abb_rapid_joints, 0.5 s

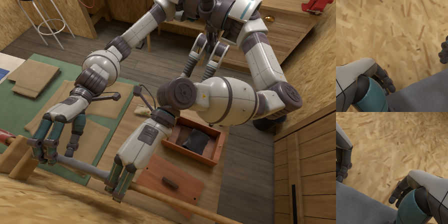R joints 100 15 -46 74 9 -23 46, 1053 74 1264, 79 44 -42, 40 13 90, 42, tips 21 27 153, 30 89 154, 6 89 154. L joints 117 42 -66 89 25 -64 67, 1002 247 1263, 65 0 -76, -74 -24 -63, 37, tips 21 -29 153, 30 -87 154, 6 -86 155. Torso joints 396. Camera 974 356 1690, -40 -27 -88, -59 81 2
T_ROB_R: MoveAbsJ [100.2,14.7,-46.2,74.1,9.4,-22.6,45.9], vmax, fine, tool0;
T_ROB_R: g_MoveTo 41.5;
T_ROB_R: Set_thumb [21.5,27.3,152.9];
T_ROB_R: Set_index [29.7,89.5,154.2];
T_ROB_R: Set_middle [5.6,89.1,154.1];
T_ROB_L: MoveAbsJ [117.3,42.2,-66.0,89.0,25.2,-63.9,66.5], vmax, fine, tool0;
T_ROB_L: g_MoveTo 36.9;
T_ROB_L: Set_thumb [21.3,-29.3,152.9];
T_ROB_L: Set_index [29.6,-86.9,154.4];
T_ROB_L: Set_middle [6.0,-86.4,154.6];
Set_torso [395.9];

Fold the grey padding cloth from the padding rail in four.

T_ROB_R: g_MoveTo 28.7;
T_ROB_R: Set_thumb [21.6,32.5,152.9];
T_ROB_R: Set_index [29.7,81.9,154.2];
T_ROB_R: Set_middle [5.7,81.4,154.1];
T_ROB_L: g_MoveTo 23.3;
T_ROB_L: Set_thumb [21.4,-34.3,153.0];
T_ROB_L: Set_index [29.6,-79.2,154.4];
T_ROB_L: Set_middle [6.0,-76.8,154.6];
